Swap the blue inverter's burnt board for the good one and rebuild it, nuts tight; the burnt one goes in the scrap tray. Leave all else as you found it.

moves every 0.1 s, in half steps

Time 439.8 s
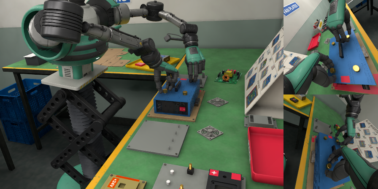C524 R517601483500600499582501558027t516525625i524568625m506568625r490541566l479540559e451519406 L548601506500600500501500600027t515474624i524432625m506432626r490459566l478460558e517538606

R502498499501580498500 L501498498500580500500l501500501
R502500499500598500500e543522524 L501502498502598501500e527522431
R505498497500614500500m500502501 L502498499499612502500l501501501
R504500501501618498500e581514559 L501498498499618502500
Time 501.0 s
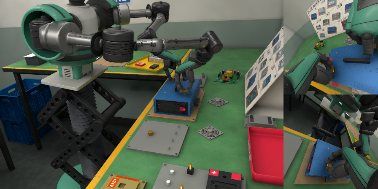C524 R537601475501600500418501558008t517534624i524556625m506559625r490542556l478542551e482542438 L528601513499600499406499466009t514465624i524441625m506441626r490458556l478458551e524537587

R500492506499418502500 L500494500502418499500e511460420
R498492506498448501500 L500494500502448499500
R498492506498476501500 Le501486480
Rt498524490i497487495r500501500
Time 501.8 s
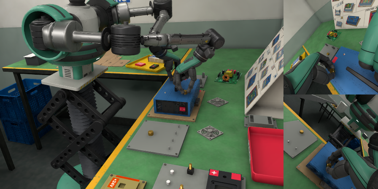C524 R537600475500600500402500521009t516534624i525557626m506560625r490543556l478542551e486541448 L528601513500600500427500432009t514465624i524441625m505441626r490457556l478458551e526532576

Rt500499500i500501500m500501500 L499498502t499500500i500499500m501499500r500501500e499486496
R498498506t500499500i500501500 Lt500501500i500499500m501498500e500482494
R497500503500506500500t500499499i500501499m500502499 L500500500500506500500t500501499i500498499m500498499
R497500503500520500500t500499499i500501499m500502499 L499502502500520500500t500502500i500498500m500498500e499484510
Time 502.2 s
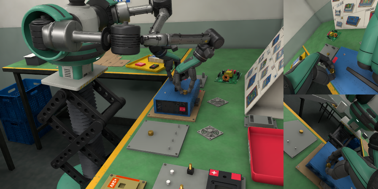C524 R537601476501600500402501522014t516531625i525559626m506561625r490543556l478542551e485541448 L528601513500600500426500433013t514467624i524439625m506439626r490458556l478458551e526529576

R499498502500542500500t500495499i500507499m500506500r500499502l500499501e491498473 L499500502500542500500t500506500i500493500m500493500r500500502l500501501
R499500502500574500500t499493500i500510500m500506501r500498503l500498503 L499498502501574502500t500507500m500492500r500501504l500501503
R498498499500600500500t499495500i499507500r500497504l501497504 L498498501501600502500t501505500m500495500r500502507l501502506
R496500499500614500500t499499500i498502500r500499506l501499505e446508394 L497500503500614500500t501502500m500499500r500501506l501500504
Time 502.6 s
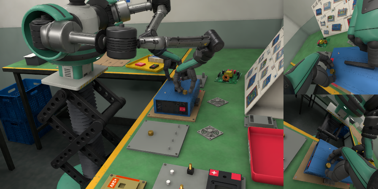C524 R537600476501600499422501563027t516525624i525568625m506566625r490541559l478540554e481542437 L529601514499600500404499473027t514474624i524433625m506431626r490459560l478460554e524525585

R499500498500618500500 L498500501500618500500m500501500l501500502
R501498498500620500500r500500504l500500503e426496397 L499498502500618500500r500500502l500500502
R498498499502618499500 L499498504500616500500r500500502
R498498499502610499500r500500502l500500502e424480421 L499498504500610500500r500500502
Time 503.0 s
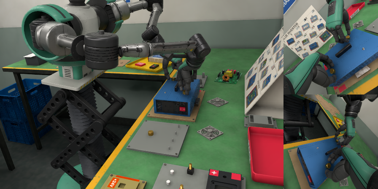C524 R537600476500600498492502600027t515526624i523568625m506568625r490540565l478539558e468541417 L528601514500600501414499551027t515474624i524433625m506432626r490460564l478460557e516524607

R498498499502602499500 L499498502499602502500l501500501
R500498500501590498500e453460460 L502498501498590501500l501500501e475482532
R500500500501578498500e466450474 L504498501498578501500
R500500500501570498500e486466490 L504498501498570501500l500501501e495486503
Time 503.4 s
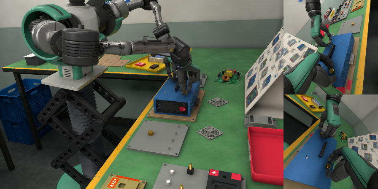C524 R537600475500600499553501585027t515526624i523568625m506568625r490540566l478539560e458534408 L528601514500600501462499592027t515474624i524433625m506432625r490460566l479460558e511521615

R498500499500568500500e489452495 L504500501500566500500e501516502
R498500501500570500500e492466498 L504500499500568500500e510544503
R499498502501572498500e495498496 L502500501500572500500e511556497
R498502501500576500500e497544495 L499500502499578502500e516560486
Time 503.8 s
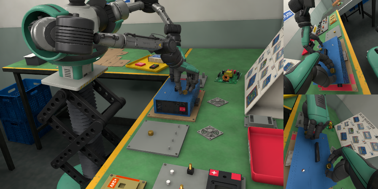C524 R537600476500600499586501551027t515526624i523568625m506568625r490540566l478539560e456529407 L529601514500600501508499600027t515474624i524433625m506432625r490460566l478461559e512527615

R500500500501592498500e512560508 L500500500502592501500
R502498499501608498500 L501500498502608501500
R502498499501618498500 L501500496499616502500
R502498499499616498500 L501500498499614502500
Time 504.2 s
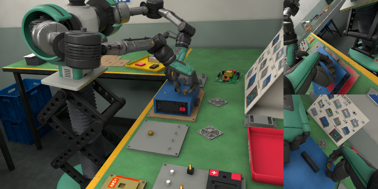C524 R537600475500600500599500484027t515526624i523568625m506568625r490540566l478539560e461538411 L529601514500600500570500571027t515474624i524433625m506432625r490460566l478461559e519534604

R501498502498596499500e561512558 L500498500500596500500
R499498502498570499500 L500498500500570500500
R498498499498540501500 L500498500502538501500
hold
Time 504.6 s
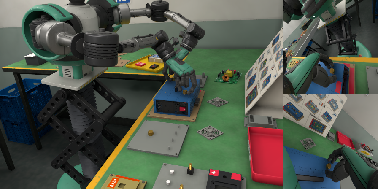C524 R537600476501600500578499437027t515526624i523568625m506568625r490540566l478539560e470540420 L529601514499600499596501527027t515474624i524433625m506432626r490460566l478461559e523536592

L500500500
L500500500501500498500
hold
hold
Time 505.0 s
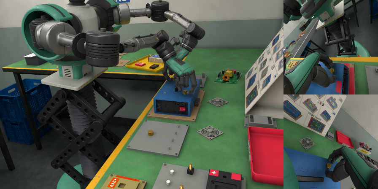C524 R537600476500600499577499436027t515526624i523568625m506568625r490540566l478539560e471540420 L529601514500600500597500526027t515474624i524433625m506432625r490460566l478461559e523536592

R499500502t500503501i500496501m501495500 Lt500495500i500503501m500505500
R499500502500498500500i500496501
R500500500500496500500t500504500i500495500m500494500 L498500499500496500500i500505500m500506500
R500500500500492500500t500505500i500493500m500494500 L498500499500492500500t500496500i500507500m500506500
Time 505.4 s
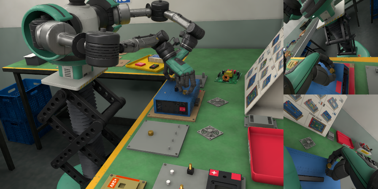C524 R537600476500600499578499437018t515529625i523563626m506562626r490540566l478539560e471540420 L529601514500600500596500528017t515470624i524437626m506438626r490460566l478461559e523536592

R500498500500480500500t500505500i500493500m500494500 L500498500500480500500t500496500i500506500m500506500
R498498499500462500500t500505500i500493500m500499500 L500498500500462500500t500496500i499506500m500501500
R500500500502430501500t500501500m500498499e456486455 L499500502498430499500t500496499i499504499m500504498e479492561
R499500502502402501500t500510497i499494497m499493497r500500499l501500499 L499500502499402498500t501487496i498508497m500508496r500500498l501500498
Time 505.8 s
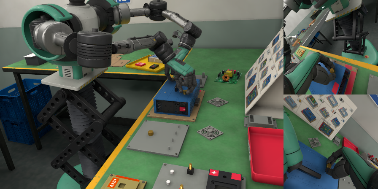C524 R537600476500600500595500468012t515531625i524557627m506560626r490540566l478539560e466539415 L529601514500600500581500559012t515467624i524441626m506440626r490460566l478461559e521536598

R498500501502386501500t502520493i498490496m499489495r500500497l501500497 L501498502499386498500t503478491i498511495m499512494r500500497
R498500501500384500500t503527489i497488495m499487494e449472459 L501498502498384499500t503476490i497513495m499514493r500500497l501499497e453482582
R498498501500398500500t503525490i497487495r500500497l500500497e472446480 L499498502498398499500r500500497
R500498500502414501500i497486494m500486493r500500497e491438495 L500498500498414499500t503479491r500500497l501500498
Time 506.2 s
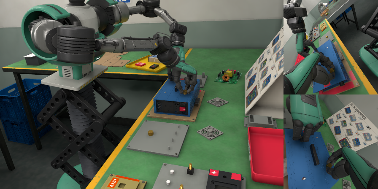C524 R537601476500600499591501541009t515534624i523557626m505559626r490540562l479540556e457533407 L528601514500600501520499598009t515465624i524441626m506441625r490460562l479460556e513532614

R500498500502424501500r500500497l500500498 L500498500498422499500r500500497l500500498
R502498501502424501500r500500497l501501498 L500498500498424499500i498513495r500500497l500500498
R500498500500422500500e511522507 L498498499500424500500e489518516
R500498500500420500500t503525490m499486494r500501497l500501498 L498498499500422500500t503479492r500499497l500499498
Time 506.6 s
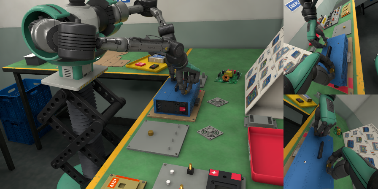C524 R537600475500600499559501581009t515534624i524556625m507559626r490540559l479540554e457531408 L528601514499600501468499595009t514465623i524442625m506441625r490460559l479460553e509531618

R499498502500414500500 L499500502501414498500
R499498502502406501500 L498498499501406498500
R500498500502398501500i498487495r499501499l500501498e559532551 L500498500501396498500r500499499l500499499
R499498502500390500500 L500498500500390500500e549512420
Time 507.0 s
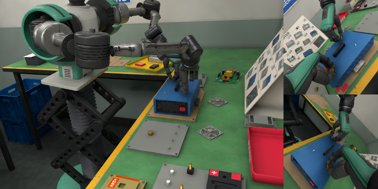C524 R537600475501600500497500600008t515534624i525556625m507558626r490542557l478542551e465539414 L528601514500600500417500555008t514465623i525442625m506441625r490459557l478459552e513535614

R499498502498384501500 L500498500501384498500
R499498502498382501500i496488495r500501499 L501498498501382498500r500499499e552516384
R499498502498382501500 L498500499501380498500
R499496502498380501500 L498498499502382501500e533498378
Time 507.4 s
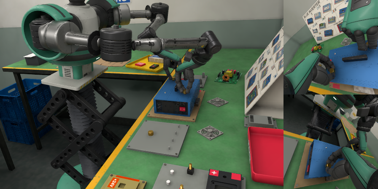C524 R537600476501600501426501567008t516534624i524557626m507557626r490542556l478542551e479541433 L528601513500600498403500477008t514465623i525442625m506441625r490458556l478458551e523539594

R498496501498392501500 L498498499504394501500e524472390
R498496499498416501500 L501494498504416501500e514456417
R499496498498446501500 L498496499502446501500e505468450
R498498499498474501500t501522491i497488495m499490494 L498498499502474501500
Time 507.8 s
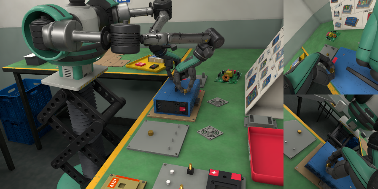C524 R537600476500600501402500521008t516534624i524557626m507557626r490543556l478542551e485540447 L528600513500600499426500433008t514465623i525442625m506441625r490458556l478458551e526533577

Rt501518494i498490497m499492496
hold
Ri497490496m500491496 L498498501
hold
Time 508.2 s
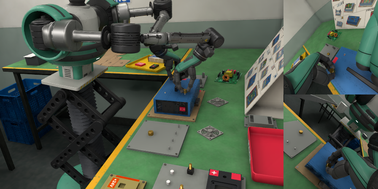C524 R537600476500600500402500520009t516533624i524557626m506558625r490543556l478542551e486540448 L528600513500600500427500432008t514465623i525442625m506441625r490458556l478458551e526533576

R500496500498502499500 L498496499500502500500
R500482500498508499500 L500484500500508500500e499478504
R495468495500518500500 L503472505500518500500e497466518
R472468474500528500500 L517468528500526500500t505478491m500512494r499499500e492466552
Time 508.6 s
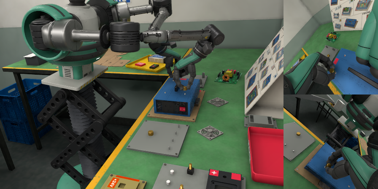C524 R536596475500600500404500528009t516533624i524557626m506558625r490543556l478542551e485538446 L529597514500600500422500438008t514465623i525442625m506441625r490458556l478458551e526529578

R448478448500534500500e451482389 L535476553500532500500e485476587
R426488430500536500500t501520493i498489496e430486369 L550486574500536500500e473482615
R417496424502536501500t501522491i498488495m499490495e416492374 L557494586500538500500e459492628
R414498421502536501500t501525490i497487495m499489495e405496385 L560498591500538500500e446500630
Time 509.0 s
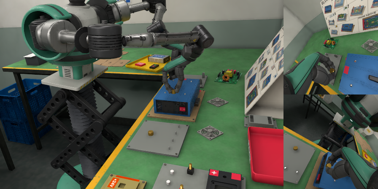C524 R522594461501600499414501550008t515534624i524557626m506558626r490543556l478542551e473535423 L539594529500600500409500459009t515465623i525442625m506441625r490457556l478458551e521525598

R414500419502538501500t502525490i497486495m499488494e397498399 L560498593500536500500e435508625
R414504419499538502500e391500412 L560498593502536501500e425516616
R419514424499538502500i497486494e395504430 L560500591502536499500e420522605
R442550445501536502500t502521492i497488495m500489495e419518453 L559510589501536498500e418528589
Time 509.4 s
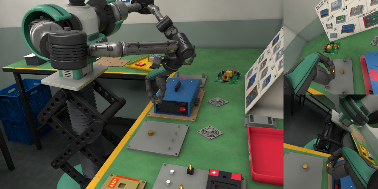C524 R506596446501600499430501571008t515534624i524557626m505558625r490543556l478542551e452535404 L551594547500600500401500484009t515465623i525442625m506441625r490457556l478458551e506528622

R469582469502536501500t501517494i497490496m500491496e449528476 L555522581500536500500e425528571
R489600489499536502500t501519493i497489496 L537558556500538500500e449528542
R499588498500536500500 L519584528501538498500
R500568500500536500500t502522492i497488495m500489495 L504596507501538498500
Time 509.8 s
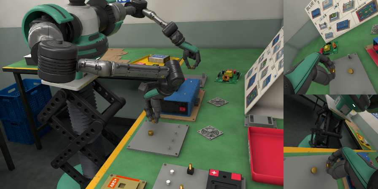C524 R504614444500600500450500586008t515534624i524557626m506558626r490543556l478542551e445542401 L558607556500600500400500509009t515465623i525442625m506441625r490457556l478458551e495533632

R501540498501538498500t502524490i497486494m500488494 L500582500500536500500
R498516499501546498500t502525490 L498560499500536500500
R498504499500558500500t501518494i498489496m500491496 L498538499500538500500
R500500500500574500500i498490496e439490481 L498518499500548500500
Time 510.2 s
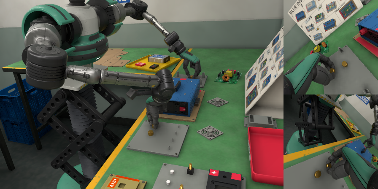C524 R504618443500600499483500599009t515534624i524557626m506558626r490543556l478542551e438544399 L558618556500600500406500535009t515465623i525442625m506441625r490457556l478458551e494536632

R500500500500584500500 L498504499500556500500
R498498499501574498500t502520493i498489496 L498500501499564502500t504481493i497511495m499511495
R498500499501556498500t502522491i497488495m500490495 L499500502499566502500t504478492i497513495m499512495
R500500500501538498500t503523491m500489495 L502500501500568500500
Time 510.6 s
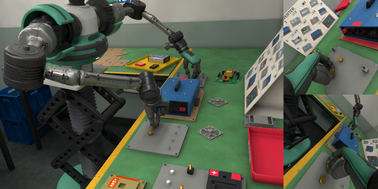C524 R504618443500600500530500595008t515534624i524557626m506558626r490543556l478542551e426542396 L558618556499600500430499571008t515466624i525442625m505442625r490457556l478458551e492535634

R501500502500520500500t502518494i497490496m500491496 L502500501500568500500
R500498500500508500500 L500500500500568500500t504478491e518508486
L500500500500566500500
R500500500 L499500498500564500500
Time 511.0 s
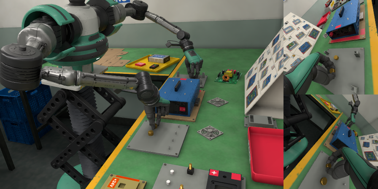C524 R504618443500600500536500593009t515533624i524557626m507558626r490543556l478542551e423542395 L558618556500600500469500595008t515465624i525443625m505442625r490457556l478458551e495536632

L499500498500546500500
L499500498500524500500t503482493i497511495m501510495
Lt503484495i497510496m501509496
Lt503485495i497509496m500508496
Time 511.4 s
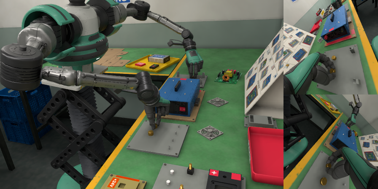C524 R504618443500600500536500593009t515533624i524557626m507558626r490543556l478542551e423542395 L558618556500600500484500599009t515467624i524443625m507442625r490457556l478458551e498537630

Li497508497
Rt501513496i498493498m499494498 Lt502488496i498506498m500505497
Rt500504499i499498499m500498499 Lt500496499i500502499m500502499
Rt500499500i500501500m500501500 Lt500501500i501500500m501500500
